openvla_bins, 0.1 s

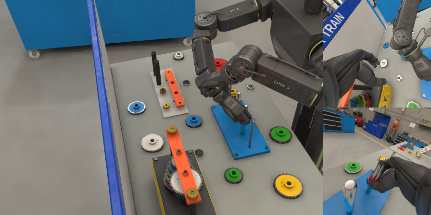R 304 37 1276, 47 54 70, 51 48 -72, 21, tips 16 23 103, 20 57 105, 5 56 102, -9 36 47, -18 35 43. L 168 -37 1086, 8 72 69, 83 33 -44, 42, tips 13 -12 105, 20 -66 105, 5 -66 105, -8 -34 56, -18 -33 50. Base. Camera 1047, -8 -71 -70

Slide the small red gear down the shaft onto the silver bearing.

129 134 133 128 128 128 20 128 128 128 128 128 128 128 128 128 128 128 128 128 128 128 128 128 128 128 128 128 132 128 128 128 128 128 128 128 128 128 128 128 128 128 128 128 128 128 128
